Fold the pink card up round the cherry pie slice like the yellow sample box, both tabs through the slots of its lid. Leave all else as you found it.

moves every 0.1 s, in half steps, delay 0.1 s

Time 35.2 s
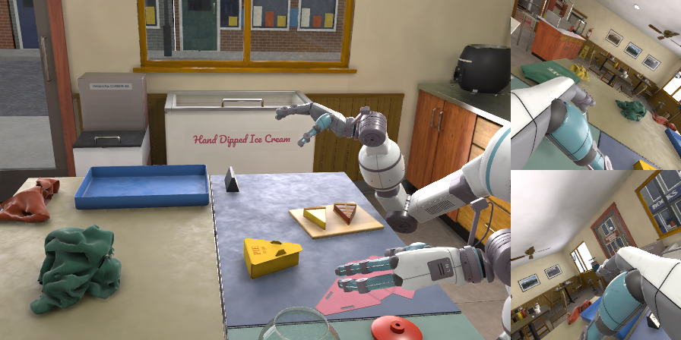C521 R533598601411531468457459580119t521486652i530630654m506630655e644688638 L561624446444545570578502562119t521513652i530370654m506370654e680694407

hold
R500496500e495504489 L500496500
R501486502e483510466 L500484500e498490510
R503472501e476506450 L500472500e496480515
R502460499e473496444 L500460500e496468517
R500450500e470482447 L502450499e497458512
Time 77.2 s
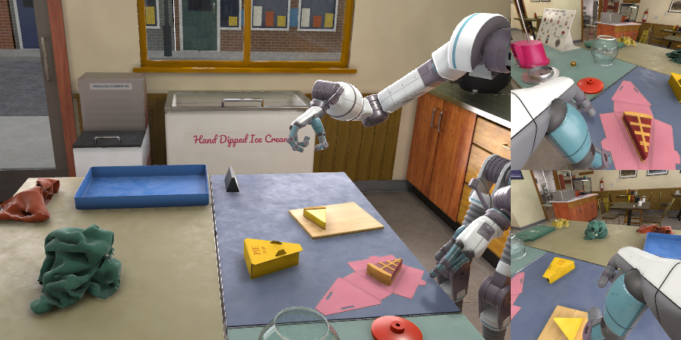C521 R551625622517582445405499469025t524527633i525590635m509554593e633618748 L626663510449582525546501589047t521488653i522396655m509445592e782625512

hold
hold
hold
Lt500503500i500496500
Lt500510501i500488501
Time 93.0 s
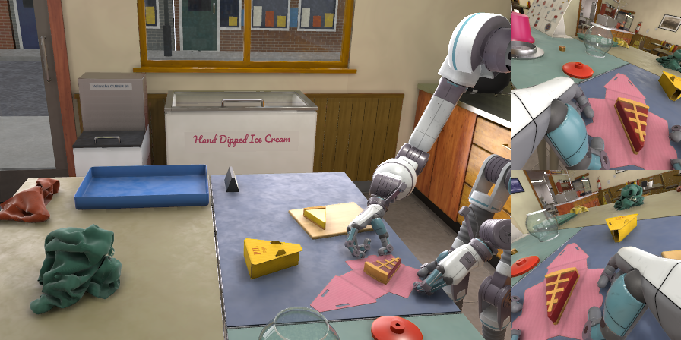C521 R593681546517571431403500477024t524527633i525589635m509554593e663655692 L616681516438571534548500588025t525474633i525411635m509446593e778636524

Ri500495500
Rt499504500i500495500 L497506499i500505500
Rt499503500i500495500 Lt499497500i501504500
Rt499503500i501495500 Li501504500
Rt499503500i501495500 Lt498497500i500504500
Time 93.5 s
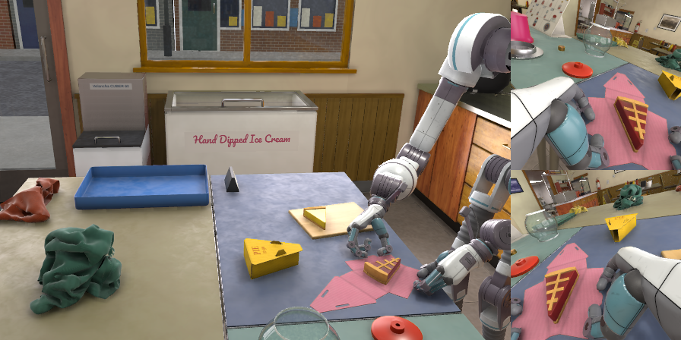C521 R593681546516571431403500477017t525531633i526582635m509554593e664656691 L616681516438571534548500588017t526469633i526418635m509446593e778636523

Rt499503500i501495500 Lt498497500i500504500
Rt499504500i499500500 Lt498496500i499499500
Rt499504500i500501500 Lt499496500i500499500
Rt499499500i500499500 Lt499496500
Rt499500499i501496498m500500499 Lt499496500
Rt499502499i501493498m500499496 Lt499501500
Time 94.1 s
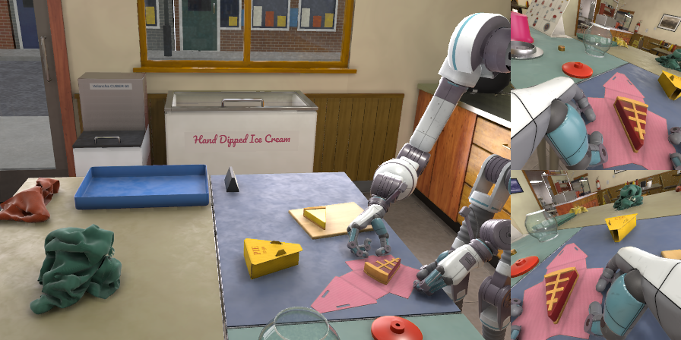C521 R593681546516571431403500477011t526535633i526580636m509554593e664656691 L616681516438571534548500588011t526464633i526419635m509446593e778636523

Rt499504499 Lt498500499i500503499m500500498
Ri501494498m500500496 Lt499498499i501505499m500501496
Rt499505498i501493497m500500496 Lt499496499
Rm500500496 Lm500500496
Rm500500496 Lt499494498i501505498m500500496
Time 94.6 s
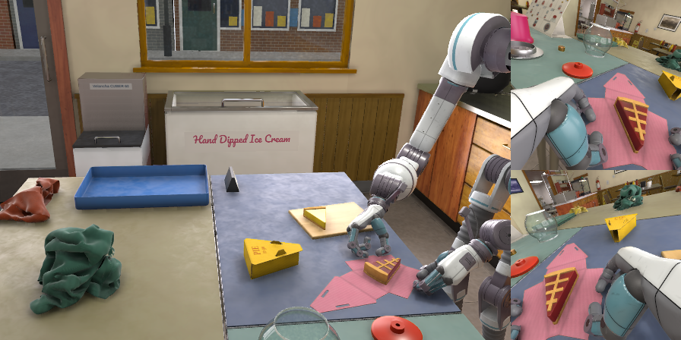C521 R592681546516571431403500477011t526534633i526578636m509554587e664656691 L616681515438571534548500588011t526465633i526420635m509447590e777636523

Lm500500496
Rm500500496 Lm500500496
hold
Rm500500497 Lm500500496
R499504498m500501498
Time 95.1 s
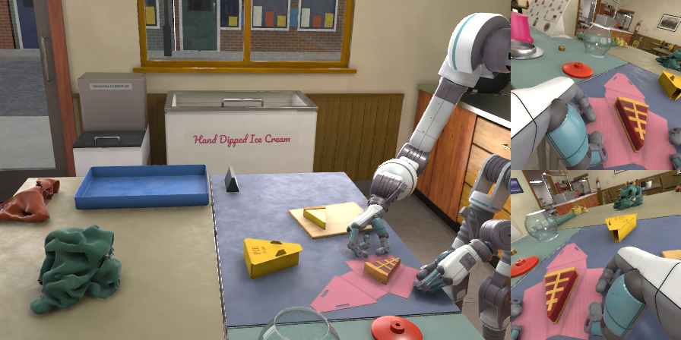C521 R593681546516571431403500477011t526534633i526579636m509554582e664656691 L616681515438571534548500588011t526464633i527420635m509446584e777636523

R499502498 L498502501m500500496
R499498498m500502498 L498498501
R499494498503500501500 L498492501m500499498
R501486497505500502500t499504498i501494497e490496498 L498486501498500496500
R501478497508500503500t499502499i501496498m500500501 L497480503495500493500t499495498i500505498m500498499
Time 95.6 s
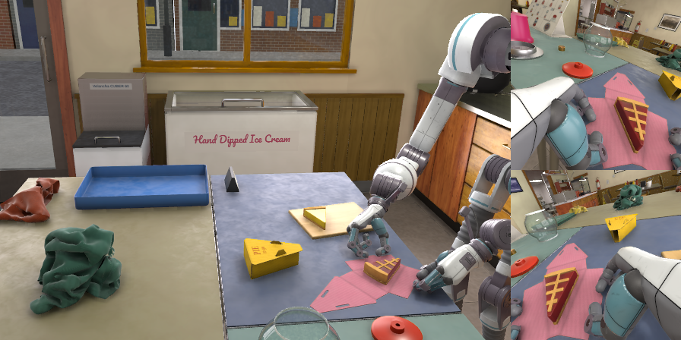C521 R592680546516571432403500477012t525534633i526578636m509556578e663656691 L616681515438571534548500588011t525464633i526420635m509446580e778636523

R502478495510500502500m500499502 L495478504494500492500
R503480492510500502500i501495498m500499503 L493480505493500490500t500495498
R504480489511500504500t500503499m500499501 L493480505493500490500i501506498
R504484489512500503500t500504499i500495499 L492482506493500490500t501495499i501505498
R504486489510500502500t500504499i500496499m500500498 L492486506496502491500t501497499i501503499e480490485
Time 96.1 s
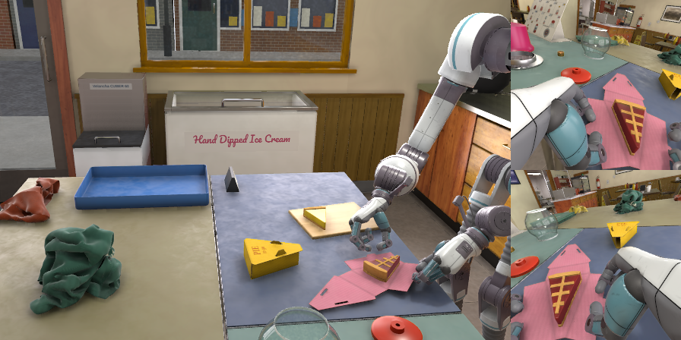C521 R593675545514577437403499478008t524536633i527574634m509555581e661655688 L615675516444577530548501588012t524464633i526420635m509444578e774634520

R502488490507500501500t500501501i500500502m500499512 L492488506497502493500i500502499m500501502e480492485
R500490491507500501500t500503501i500498502e479492492 L493490503495500493500t500498499m500501504e483496492
R501494493507500501500t499504501i500497501e473490499 L495494504
Rt500505500i501495500 L496494502499500498500
Rt500505500i501495500 Lm500500502
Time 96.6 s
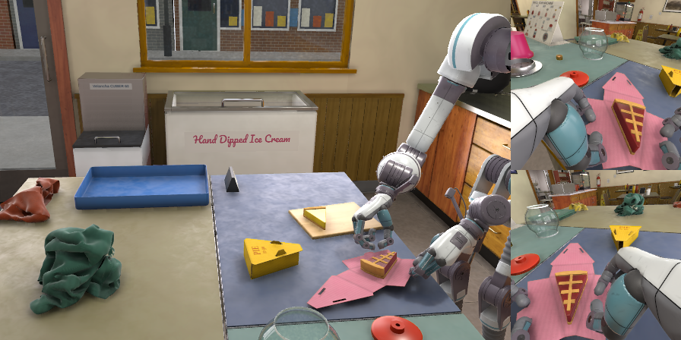C521 R593672542512581443403499478001t524541633i527570636m509554592e657653684 L613672517449581527548501588012t525464633i526420635m509445582e769633518

Rt500505500
Rt500504500
Rt500498500i499507500
R499502503499500498500t500493500i498511500
R496504506497500497500t500490500i498513500
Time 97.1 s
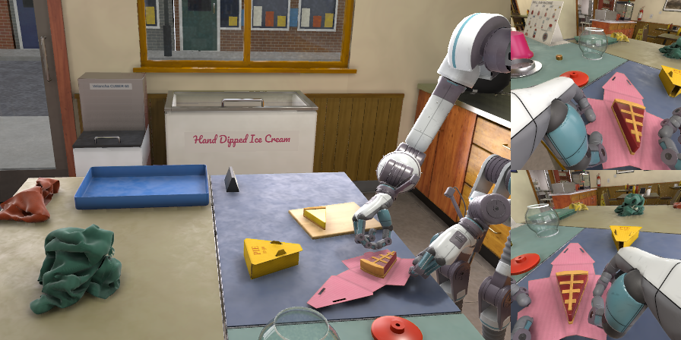C521 R593672542512582444403499478000t524545633i528570636m509554592e656653684 L613672517449582527548501588012t525464633i526420635m509445584e769633518

R493506510493500494500t500489500i498511499
R491508515490498491500t500489500i499511499
R490506517487498490500t500490500i499510500
R488508518487500490500t500493500
R488508516489500490500
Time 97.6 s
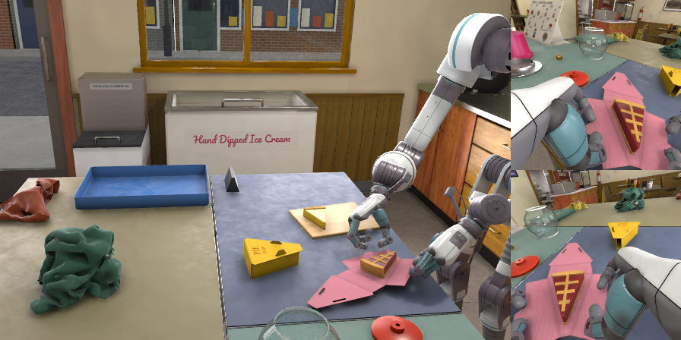C521 R592673545517577438403503477020t524530633i525587635m509554592e656653688 L613672517449582527548501588012t525464633i526420635m509445584e769633518

R489508516489498490500
R491508515490498491500
R492508512490500493500
R494508507493500494500
R497512503497500497500
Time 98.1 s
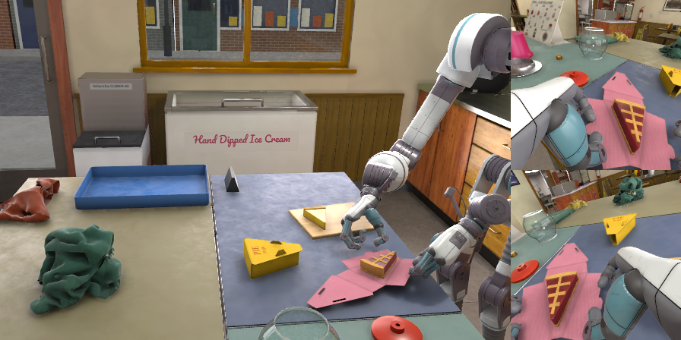C521 R589674548524569431403509476025t524527633i525590635m509554592e655652694 L613672517449582527548501588012t525464633i526420635m509445584e769633518

R502516499
R504520498
R503516497
R501512497
hold
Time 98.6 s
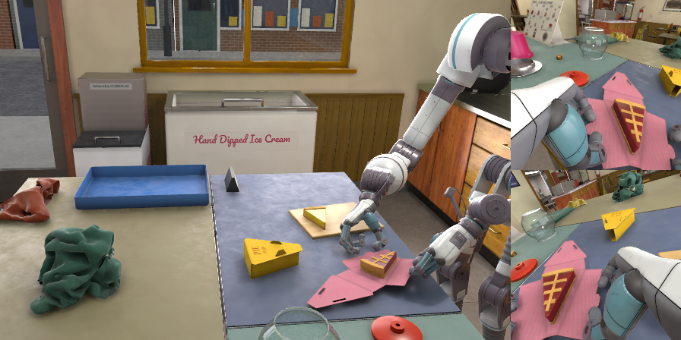C521 R589678548525567430404510475025t524527633i525590635m509554592e656653694 L613672517449582527548501588012t525464633i526420635m509445584e769633518

R500504500
hold
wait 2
R502500499
R504500498t500502500i500498500
Rt500505500i500495500
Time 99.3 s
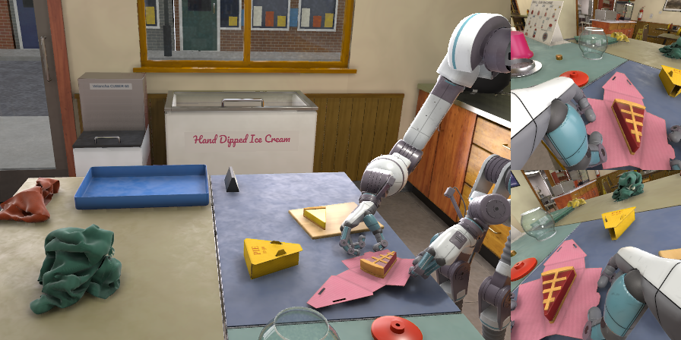C521 R590679548525567430404510475024t524527633i525589635m509554592e657653694 L613672517449582527548501588012t525464633i526420635m509445584e769633518

hold
Ri501495500
Rt500502500i501495500
Ri501495500
Rt500502500i500495500
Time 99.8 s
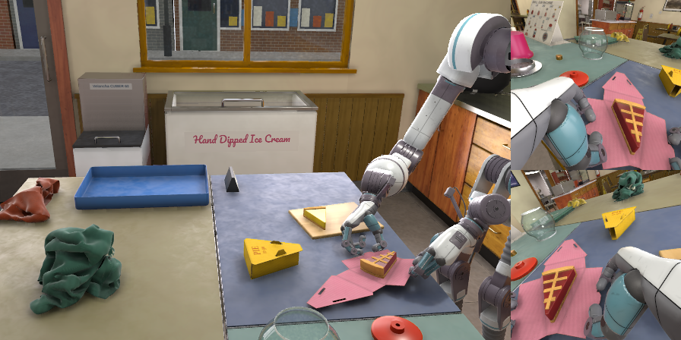C521 R590679548525567430404510475015t524532633i526582635m509554592e657653694 L613672517449582527548501588012t525464633i526420635m509445584e769633518

Rt500503500i500495500
Rt500504500i501495500
Rt500502500i500499500
Rt500502498i500497498m500500499
Rt500506497i501493496m500500496
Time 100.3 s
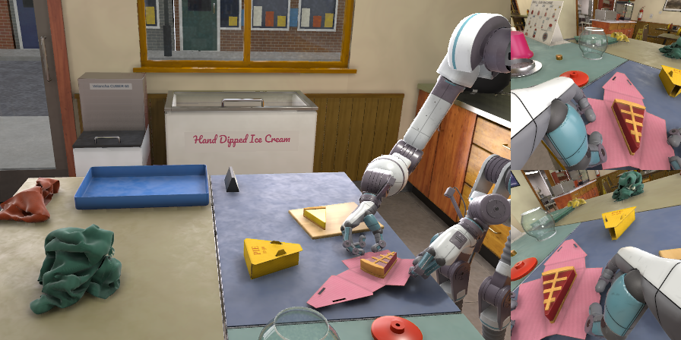C521 R590679548525567430404510475011t524534634i526578636m509554592e657653694 L613672517449582527548501588012t524464633i526420635m509445584e769633518

Rt501508496i502491495
Rm500500496
Rt501509496i502489495m500500496
Rm500500496
Rm500500496
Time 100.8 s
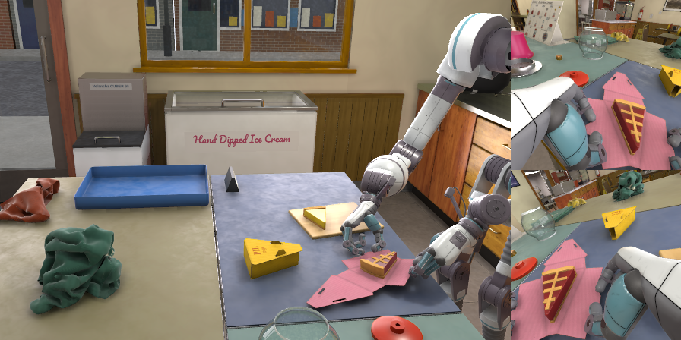C521 R590679548525567430404510475011t525535634i526578636m509554585e657653694 L613672517449582527548501588012t524464633i526420635m509445584e769633518

Lt501498499
Rm500500496 L500500500505500507500t500499500i500501500
R500496500499500503500 L502502499507500512500t500501500i500499500
R500492500 L504502498509500516500
R500488500498500505500i502490496m500501498 L504500498510500518500t500503500i500497500m500500502
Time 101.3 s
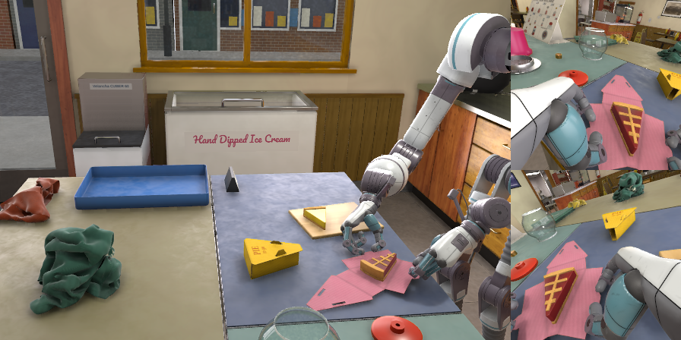C521 R590679548524567430404509475011t524535634i526578636m509554581e657653694 L613672517445578530548500588012t525465633i526420635m509445584e771633519

R500484500498502505500 L504502498512500517500t500506500i499494500m500501505
R503482501499502507500 L502502499513498519500t500505500m500501506
R502480499497502508500 L502502499513498520500m500500506
R502484499496500506500 L504506500513500520500
R502486499498500505500e498500505 L504502498511500519500
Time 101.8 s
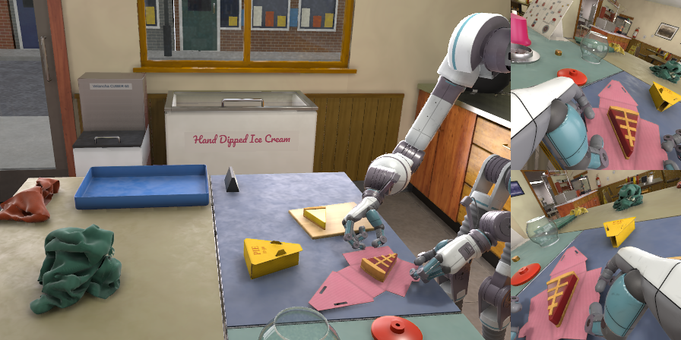C521 R590674548519567428403503476011t525535634i527578636m509555579e659654694 L613672517432562538548499588020t524470633i525413635m509446592e778636524

R499488498 L502502499508498514500m500500501
R500494496499500503500
R502496495501500502500 L497500499499500498500
R504500494 L497500499495500493500
R504498489503500501500 L497498499494500492500
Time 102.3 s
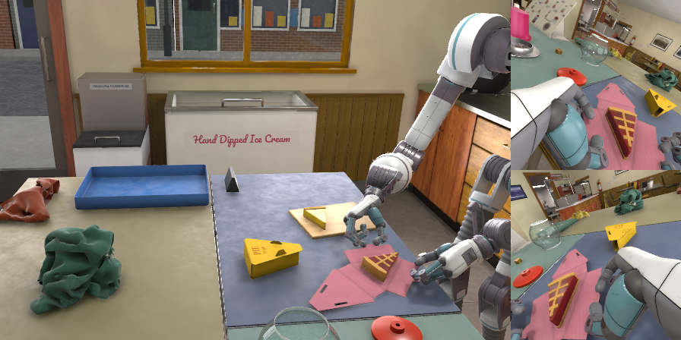C521 R590672547518568428403500476011t525535634i527578636m509555579e659654694 L613672517428558539548499588020t524470633i525413635m509446592e780638526

R504500489505500502500 L498500501493500488500e488488483
R506498489508500503500 L497496499489500485500
R507498486512500503500 L496496500487500481500
R508500483517500504500 L495500502485500476500
R506498484517500504500 L493496499485500476500
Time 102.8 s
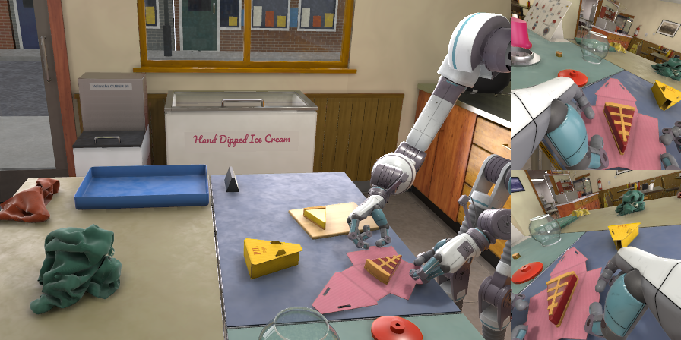C521 R592672544516573434403500476011t525535634i527578636m509555579e659654690 L613672517437570534547500588020t524470633i525413635m509446592e776635523

R505498487513500505500 L496496500487500480500
R504500494508500503500 L500500500493500488500
R503502501 L503502501
R499506507 L505506498
R497510508497500499500 L507508495502500504500
